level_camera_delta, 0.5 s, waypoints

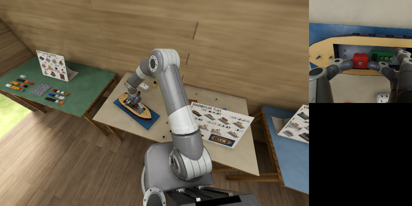R -163 835 549, 0 100 0, -78 0 63, 32, tips 0 -29 158, 30 95 176, 0 26 161, -30 94 177. Base. Camera 926, 0 82 57, 100 0 0

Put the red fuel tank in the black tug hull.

R500523500500500500486t500506497i500500500m500490496r500500500 B500500500
